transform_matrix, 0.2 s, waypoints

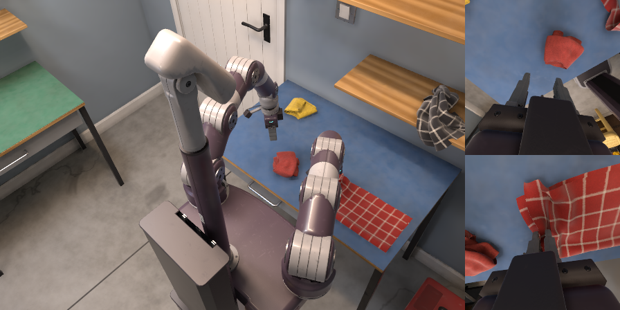R 522 58 802, 3 -4 -100, 0 -100 4, 13. L 504 323 921, 4 -6 -100, -71 -70 1, 50. Base. Camera -296 -404 2066, 40 51 -76, 71 -70 -9
right matrix: 1.000 -0.003 0.027 0.522 -0.002 -0.999 -0.039 0.058 0.027 0.039 -0.999 0.802; gripper: 0.013
left matrix: 0.701 -0.712 0.044 0.504 -0.709 -0.703 -0.056 0.323 0.071 0.007 -0.997 0.921; gripper: 0.050
base: 0.000 0.000 0.000

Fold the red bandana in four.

right matrix: 1.000 -0.003 0.026 0.522 -0.002 -0.999 -0.041 0.055 0.026 0.041 -0.999 0.808; gripper: 0.006
left matrix: 0.701 -0.712 0.045 0.504 -0.709 -0.703 -0.056 0.323 0.071 0.007 -0.997 0.921
